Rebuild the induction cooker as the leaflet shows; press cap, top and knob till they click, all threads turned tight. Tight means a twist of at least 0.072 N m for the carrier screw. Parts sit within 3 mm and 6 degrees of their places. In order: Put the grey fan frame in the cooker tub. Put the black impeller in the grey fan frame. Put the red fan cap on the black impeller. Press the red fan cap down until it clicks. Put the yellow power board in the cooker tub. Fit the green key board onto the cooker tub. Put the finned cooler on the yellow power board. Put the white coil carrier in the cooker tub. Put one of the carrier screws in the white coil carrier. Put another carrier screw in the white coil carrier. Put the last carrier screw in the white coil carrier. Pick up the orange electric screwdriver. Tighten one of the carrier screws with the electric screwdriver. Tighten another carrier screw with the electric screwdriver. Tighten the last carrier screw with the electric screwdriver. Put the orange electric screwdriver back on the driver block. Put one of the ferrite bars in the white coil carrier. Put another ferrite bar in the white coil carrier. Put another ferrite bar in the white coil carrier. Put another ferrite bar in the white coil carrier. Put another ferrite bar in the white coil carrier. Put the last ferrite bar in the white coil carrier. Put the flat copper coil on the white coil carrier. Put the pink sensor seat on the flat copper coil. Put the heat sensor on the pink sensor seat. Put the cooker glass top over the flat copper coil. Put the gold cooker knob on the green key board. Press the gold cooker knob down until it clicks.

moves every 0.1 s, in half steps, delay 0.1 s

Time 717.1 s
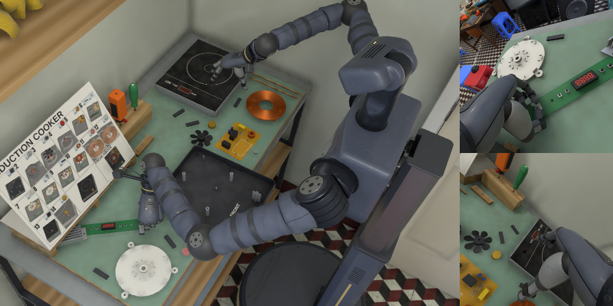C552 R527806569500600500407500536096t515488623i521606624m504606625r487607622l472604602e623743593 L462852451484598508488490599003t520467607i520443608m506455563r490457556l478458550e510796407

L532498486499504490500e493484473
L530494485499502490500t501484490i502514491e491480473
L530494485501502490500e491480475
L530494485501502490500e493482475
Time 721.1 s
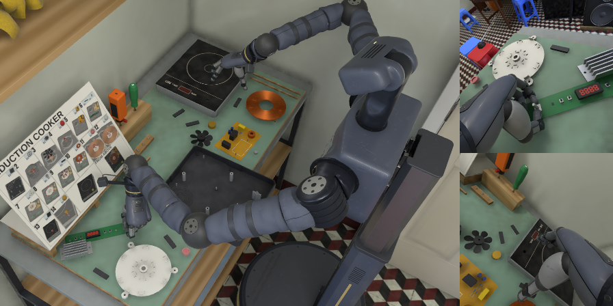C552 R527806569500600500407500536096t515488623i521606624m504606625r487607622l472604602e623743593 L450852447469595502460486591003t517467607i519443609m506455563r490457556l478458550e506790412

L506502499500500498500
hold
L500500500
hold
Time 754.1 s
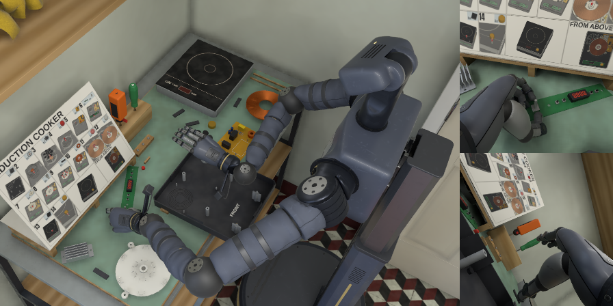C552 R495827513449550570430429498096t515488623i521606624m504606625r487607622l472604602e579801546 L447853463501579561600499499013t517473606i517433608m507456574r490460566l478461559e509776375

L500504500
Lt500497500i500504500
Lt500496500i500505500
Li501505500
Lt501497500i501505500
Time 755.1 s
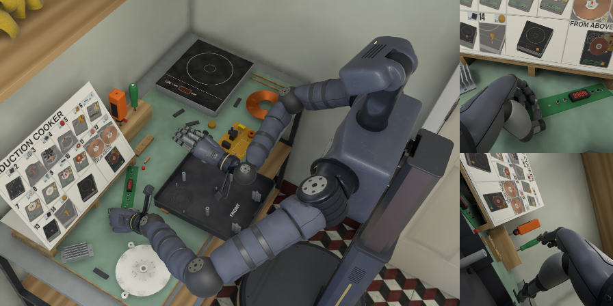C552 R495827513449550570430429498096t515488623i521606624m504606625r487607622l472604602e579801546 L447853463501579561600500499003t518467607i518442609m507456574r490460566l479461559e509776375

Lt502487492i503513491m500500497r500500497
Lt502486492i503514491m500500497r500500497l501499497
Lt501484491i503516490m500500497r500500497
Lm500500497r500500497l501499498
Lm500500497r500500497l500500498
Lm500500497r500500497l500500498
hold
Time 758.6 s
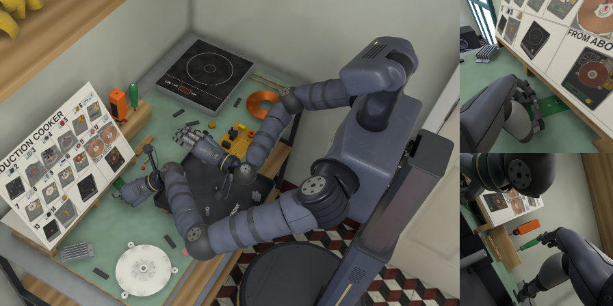C552 R495827513448550570430429498096t515488623i521606624m504606625r487607622l472604602e579801546 L442853483462581544576500565003t518466606i520442609m507455562r490457556l478458551e508793406

L478502518500496500500t501489494i500512492
L482502512500492500500t501488493i500513491
L485504506500486500500t502486492i502515491
L486502502500484502500t502485492i502516490
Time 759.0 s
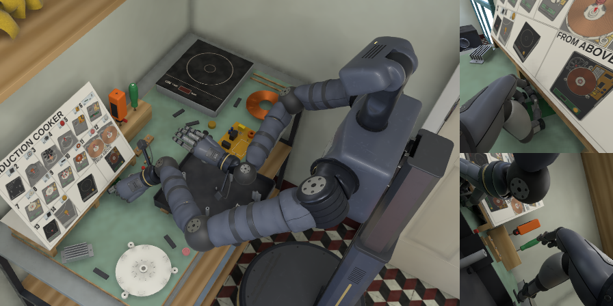C552 R495827513449550570430429498096t515488623i521606624m504606625r487607622l472604602e579801546 L438853487460581543573500569003t517466606i519442609m507455562r490457556l478458551e508793412

L488504501500484500500
L492504499500490500500
hold
hold
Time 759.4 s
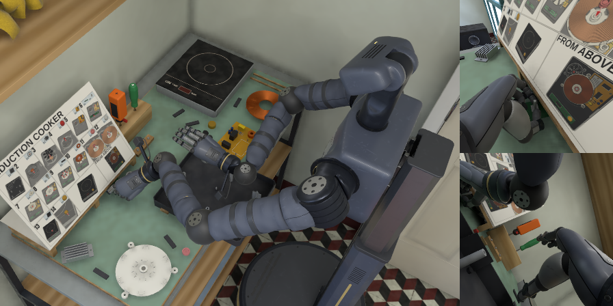C552 R495827513449550570430429499096t515488623i521606624m504606625r487607622l472604602e579801546 L436853487456581539567500574003t516466606i518442609m507455562r490457556l478458551e508793418

L498502500500500500500
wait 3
Lt503490495i502510494
Lt500498499i500502499
Lt500501500i500499500
Lt500503500i500497500
Lt500505501i499496500
Lt500505500i499496500
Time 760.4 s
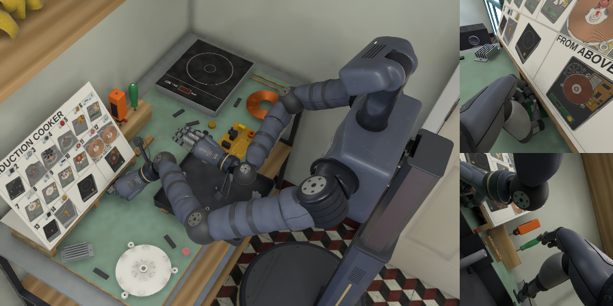C552 R495827513449550570430429498096t515488623i521606624m504606625r487607622l472604602e579801546 L436853487456581539567500574004t516468606i518441609m507455562r490457556l478458551e508793418

Lt500503500
Lt500502500i500498500
L502500498t500499500
L502502496500504500500t500498500
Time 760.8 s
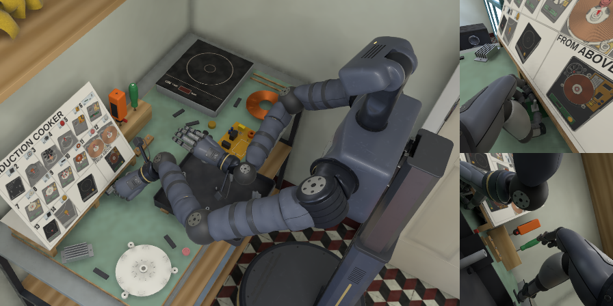C552 R495827513449550570430429498096t515488623i521606624m504606625r487607622l472604602e579801546 L436853487456581539567500574011t516472606i518437609m507455562r490457556l478458551e508793418

L503502494500506502500
L505502495502506502500
L504502496502504500500
hold
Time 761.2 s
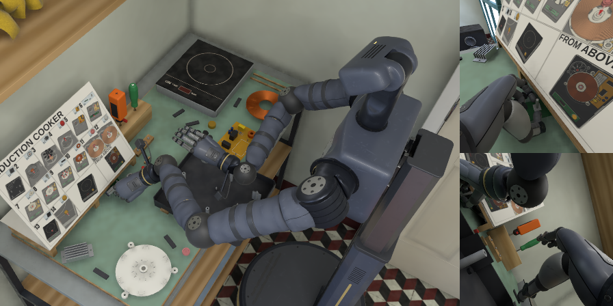C552 R495827513449550570430429498096t515488623i521606624m504606625r487607622l472604602e579801546 L437853486457580542569500572009t517470606i518437609m507455562r490457556l478458551e508793415

hold
Lt501498500i500504499m500501508r500502507l500502506
Lt501495500i501506499m500501512r500503510l500503509
hold
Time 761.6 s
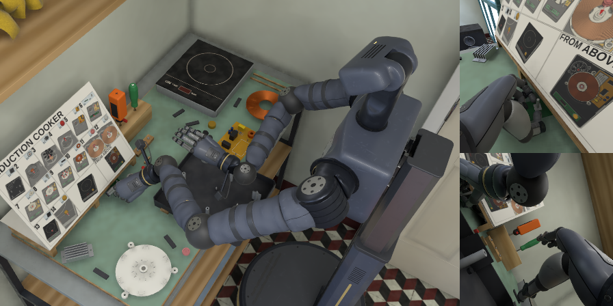C552 R495827513449550570430429498096t515488623i521606624m504606625r487607622l472604602e579801546 L437853486457580542570500572007t517469606i518439608m507456567r490459560l478460554e508793414

Li500505500
Lt500498498i500504498l500499500
Lt501492495i502509494m500500497r500499498l501499498
Lt502486492i503513491r500500497l501499497
Lm500500497r500500497
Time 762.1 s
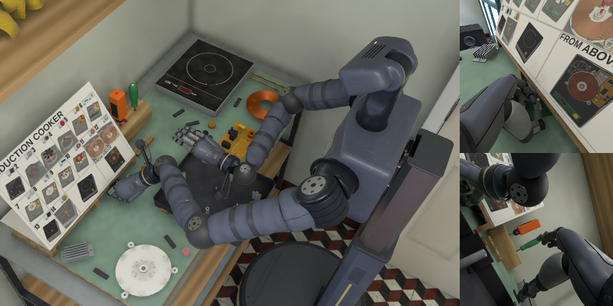C552 R495827513449550570430429498096t515488623i521606624m504606625r487607622l472604602e579801546 L437853486457580541570500572003t518467606i519442608m507456572r490460564l479461558e508793415

Lt502485492i503515491m500500497r500500497l500500498
Lm500500497r500500497l500500498
Lm500500497r500500497l500500498
hold
L498502500m500500497r500499497l500499498
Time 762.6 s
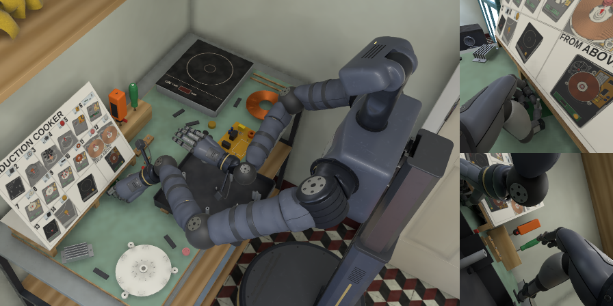C552 R495827513449550570430429498096t515488623i521606624m504606625r487607622l472604602e579801546 L437853486458580542570500572002t518466606i518442608m507456568r490460560l479460555e508793414

L492502499
L490502497m500500497l500499498
L491502493r499499498l500499498
hold
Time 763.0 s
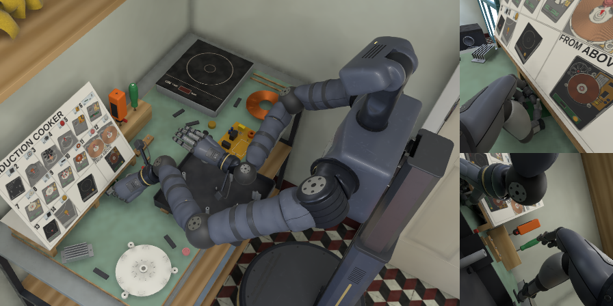C552 R495827513449550570430429498096t515488623i521606624m504606625r487607622l472604602e579801546 L436853486458580542570500571002t517466606i518442608m507456564r491459558l479459552e508793415

L495502493m500499499r499499499
hold
hold
hold
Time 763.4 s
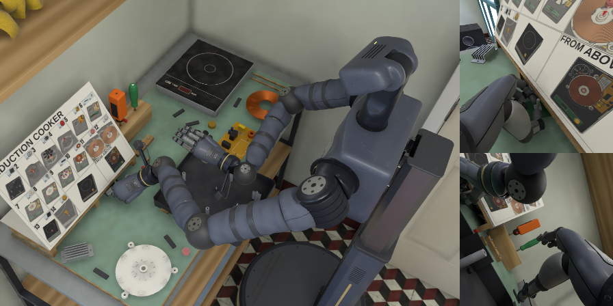C552 R495827513449550570430429498096t515488623i521606624m504606625r487607622l472604602e579801546 L436853485458580542570499571003t517466606i518442608m507455563r490458556l478458551e508793414

L496502496
L495502493
hold
hold
L496502496
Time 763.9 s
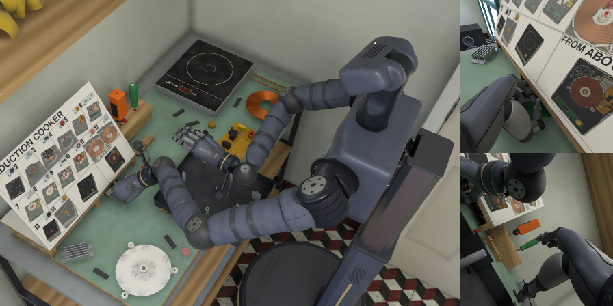C552 R495827513449550570430429498096t515488623i521606624m504606625r487607622l472604602e579801546 L436853485458580542570500571003t517466606i518442608m507455563r490458556l478458551e508793414

L495502493
L497502492
L499502492
L501502492
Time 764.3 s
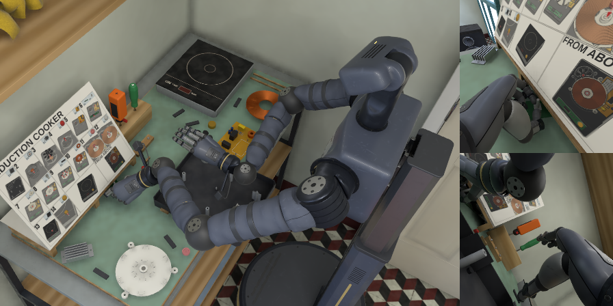C552 R495827513449550570430429498096t515488623i521606624m504606625r487607622l472604602e579801546 L435853484458580542570500571003t517466606i518442609m507455563r490458556l478458551e508793413

L501502490
L501502490i503516489r500499499
L501502490500500500500
L499502490
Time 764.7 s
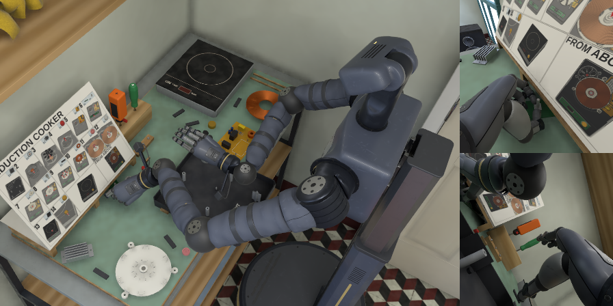C552 R495827513449550570430429499096t515488623i521606624m504606625r487607622l472604602e579801546 L436853483458580542570500571003t517466606i519442609m507455563r490458556l478458551e508793412

L499502490
L501502490
L501502492
L501502492500500500500
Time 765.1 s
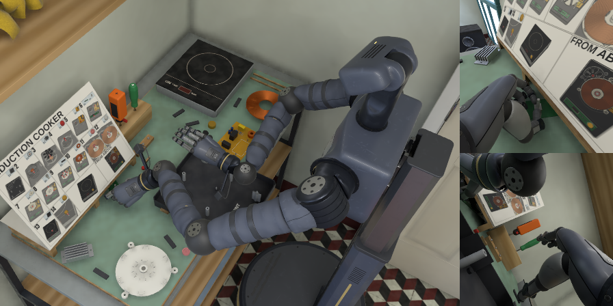C552 R495827513449550570430429498096t515488623i521606624m504606625r487607622l472604602e579801546 L436853482458580542571500571003t517466606i519442609m507455563r490457556l478458551e508793410

L501502492
L501502492
L501502492
L503502492500500500500
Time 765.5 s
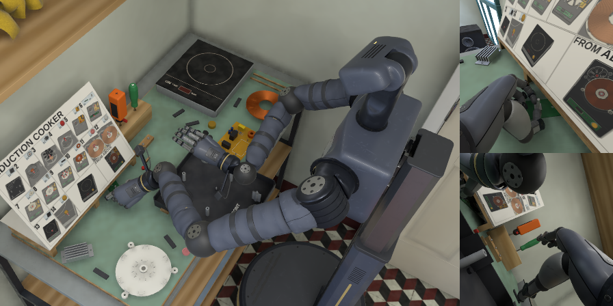C552 R495827513449550570430429498096t515488623i521606624m504606625r487607622l472604602e579801546 L437853481458580543571500570003t517466606i519442609m507455563r490457556l478458551e508793409

L503502492
L501502494
hold
hold
L503502508
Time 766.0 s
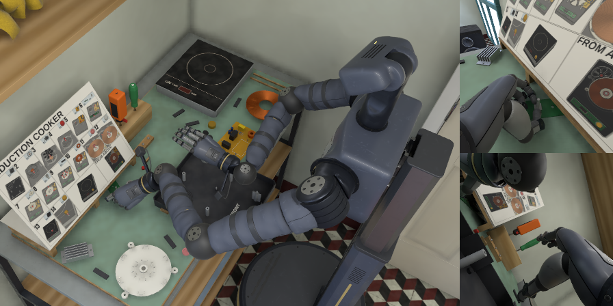C552 R495827513449550570430429498096t515488623i521606624m504606625r487607622l472604602e579801546 L437853480458580543571500570003t517466606i519442609m507455563r490457556l478458551e508793407

L508502515500496500500
L512502521500494498500
L509502523
L503502525500498500500
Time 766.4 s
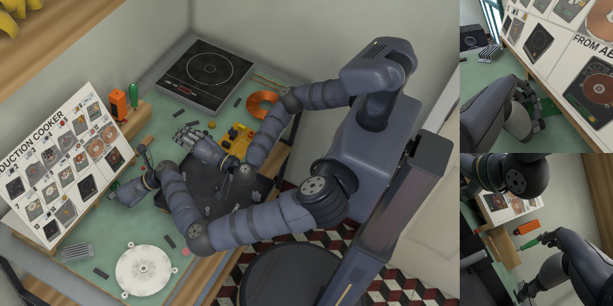C552 R495827513449550570430429498096t515488623i521606624m504606625r487607622l472604602e579801546 L439853482457580542569500572003t518466606i519442608m507455563r490457556l478458551e509794410

L493502521
L486502515
L483502508t502485493
L484502496
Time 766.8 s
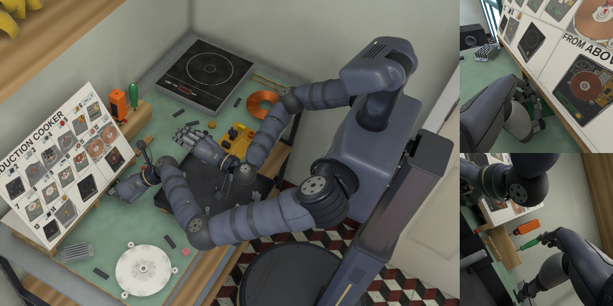C552 R495827513449550570430429498096t515488623i521606624m504606625r487607622l472604602e579801546 L437853485457580541569500572003t518466606i519442608m507455563r490457556l478458551e509795414

L487502488
L491502489
L495502493500498500500
hold
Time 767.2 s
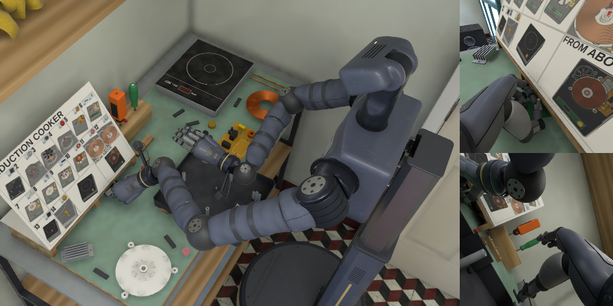C552 R495827513449550570430429499096t515488623i521606624m504606625r487607622l472604602e579801546 L436853484457580542569500572003t518466606i519442608m507455563r490457556l478458551e509794414

hold
hold
L496502496
L495502493
L495502491
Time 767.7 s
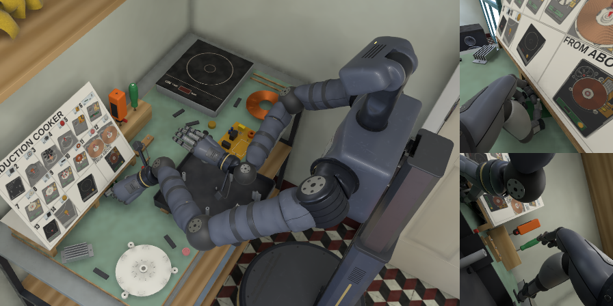C552 R495827513449550570430429499096t515488623i521606624m504606625r487607622l472604602e579801546 L435853484457580541569500572003t517466606i519442609m507455563r490457556l478458551e509794414

hold
L495502493
L495502493
L495502491
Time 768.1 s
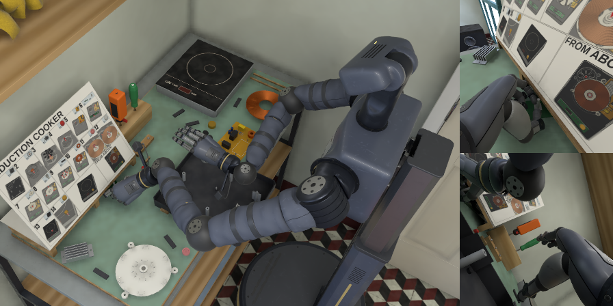C552 R495827513449550570430429499096t515488623i521606624m504606625r487607622l472604602e579801546 L435853484457580542569500572003t517466606i519442609m507455563r490457556l478458551e509794413

hold
L495502493
L495504493
Lt505485493i503516488
L493502491
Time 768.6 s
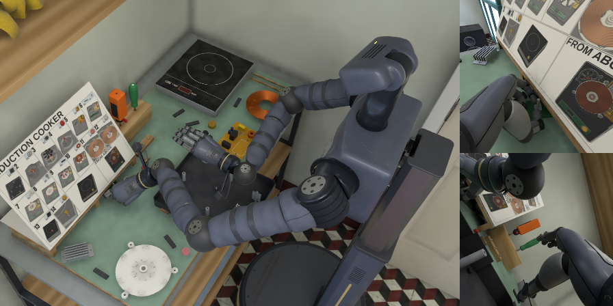C552 R495827513449550570430429499096t515488623i521606624m504606625r487607622l472604602e579801546 L435853483457580542569500572003t517466606i519442609m507455563r490457556l478458551e509794413

L495504489
L495504487500500500500
L495504487
L498504486
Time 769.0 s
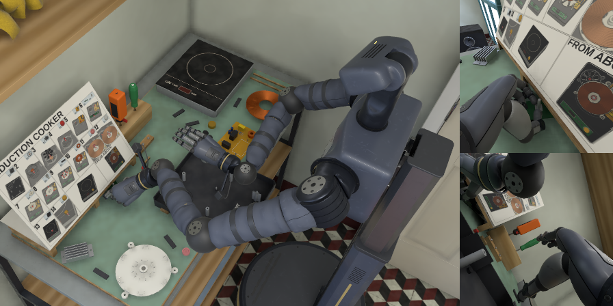C552 R495827513449550570430429499096t515488623i521606624m504606625r487607622l472604602e579801546 L435853482457580542570500571004t518468607i518443608m507455563r490457556l478458551e509794412

L498504486500500500500
L497504488
L497504488
L497504488498500498500
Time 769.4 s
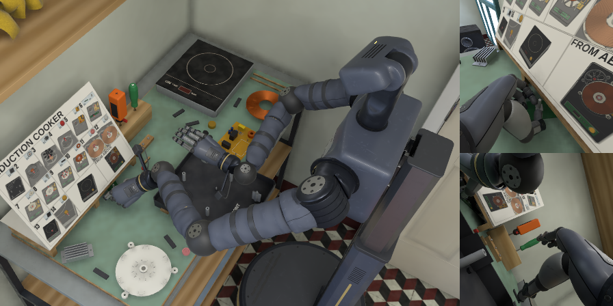C552 R495827513449550570430429499096t515488623i521606624m504606625r487607622l472604602e579801546 L435853481458580543571500570004t518468608i518443608m507455563r490457556l478458551e509794410

L497504488
L497504488
L500504486500498500500
L500504486500500500500
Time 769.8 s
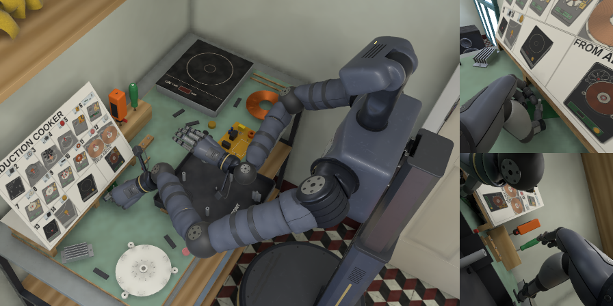C552 R495827513449550570430429498096t515488623i521606624m504606625r487607622l472604602e579801546 L435853480459580543572500569004t518468608i518443608m507455563r490457556l478458551e509794408

L497504488
L497504490
L497504488500500500500
L497504488
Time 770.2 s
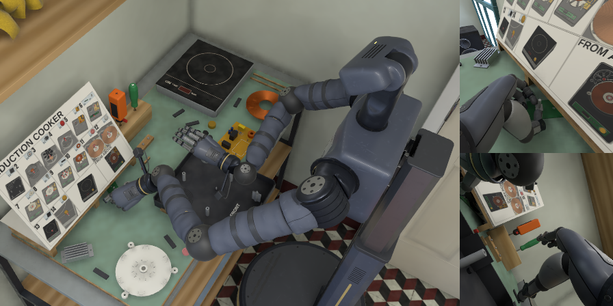C552 R495827513448550570430429498096t515488623i521606624m504606625r487607622l472604602e579801546 L436853479459580544573500568004t518468608i518443608m507455563r490457556l478458551e509794406

L497504488500500498500
L499504488
Lt501483491i503514491
hold
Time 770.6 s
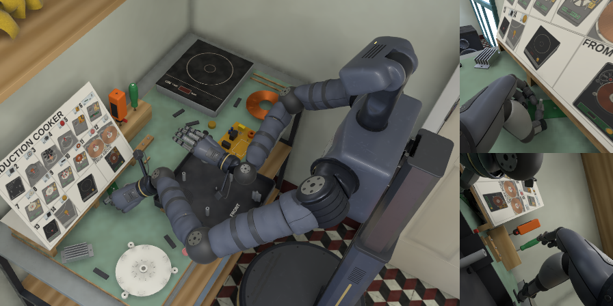C552 R495827513448550570430429498096t515488623i521606624m504606625r487607622l472604602e579801546 L436853477460580544574500567004t520469608i519443607m507455563r490457556l478458551e509794404

hold
L500500500500500500500t500491495i501507496
Lt499500500i499500500
Lt500502500i500499500
Lt500503500i499497500
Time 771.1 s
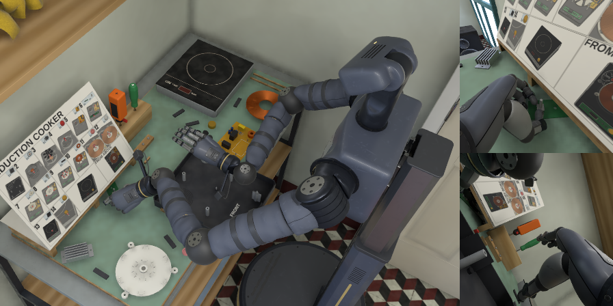C552 R495827513449550570430429498096t515488623i521606624m504606625r487607622l472604602e579801546 L436853477460580544574500567004t520469608i519443607m507455563r490457556l478458551e509794403

Lt500505501i499496500
Lt500504501i499496500
Lt500503500
Lt500503500i500499500
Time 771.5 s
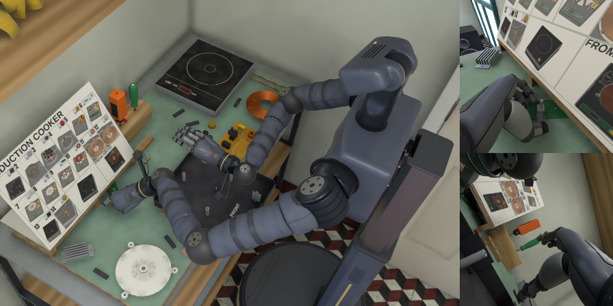C552 R495827513449550570430429498096t515488623i521606624m504606625r487607622l472604602e579801546 L436853476460580544574500567011t520473609i518439607m507455563r490457556l478458551e509794403

L498500502500504500500t500502499
L496500504500512500500t500500499
L496500504500518500500t500498500
L498498504500520500500
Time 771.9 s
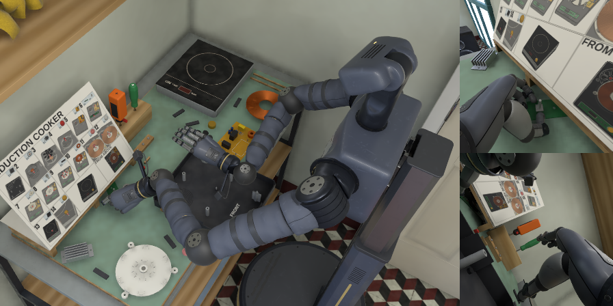C552 R495827513449550570430429498096t515488623i521606624m504606625r487607622l472604602e579801546 L436853477463580546578500563013t520475608i518438607m507455563r490457556l478458551e509793403

L500498504500516500500
Lt500499500i500498500m500501502r500501502l500501501
Lt499498499m500501506r500501504l500501504
Lt498498499m500502507r500502507l500501503
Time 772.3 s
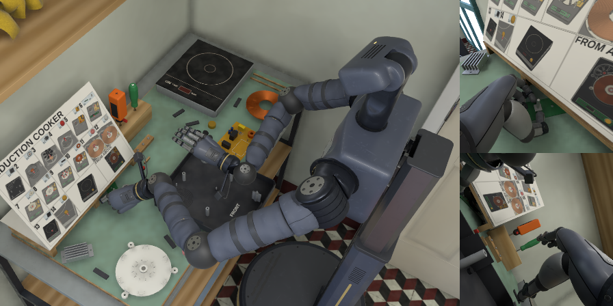C552 R495827513449550570430429498096t515488623i521606624m504606625r487607622l472604602e579801546 L436853478467580549583500556011t520473608i518437607m507456564r490458557l478459552e508792400

Lt497493498i500504500m499500509r500501508l501502507
Lt498494499
Li500505500
Lt500502500i500505500r500500501
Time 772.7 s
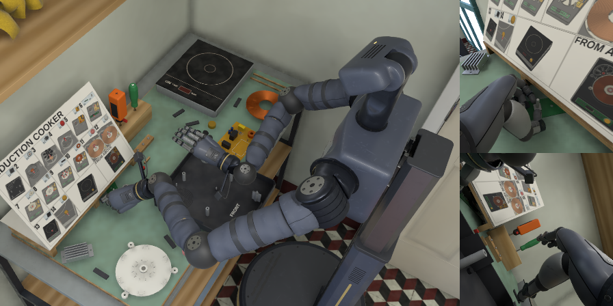C552 R495827513449550570430429498096t515488623i521606624m504606625r487607622l472604602e579801546 L436853478467580549583500556004t517467607i518440608m506457574r490460565l479461559e508792400

Li500502500
Lt501496497i501504497m500500499r500500499l500499499
Lt501489494i502509494m500500497r500500497l500499498
Lt502485492i503512492l501500497
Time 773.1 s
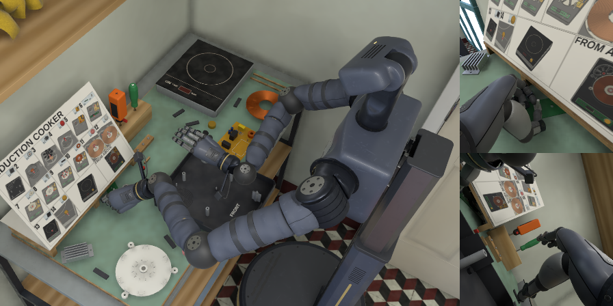C552 R495827513449550570430429498096t515488623i521606624m504606625r487607622l472604602e579801546 L436853478467580549583500556003t518468606i519442607m506457574r490460565l479461559e508792400

Lt501488494i502511493m500500497r500500497l501499497
Lt501491495i502510494m500500497r500500497
Lt501489494i502511493m500500497r500500497l500500498
Lt501494497i502508496m500500497r500500497l500500498
Lt500495497i501506496m500500497l500500498
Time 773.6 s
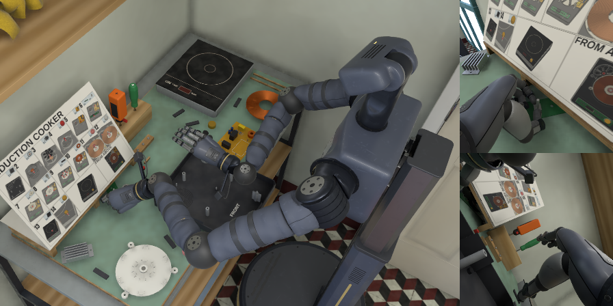C552 R495827513449550570430429498096t515488623i521606624m504606625r487607622l472604602e579801546 L436853478467580549583500556003t518467606i518442607m506456569r490460560l479460555e508792400

L502500502500496500500t500496497i501506497m500500497r500499497l500499498
L509500507500492500500m500500497l500499498
L517500512500488500500m500500497r500499498
L519502512500486500500
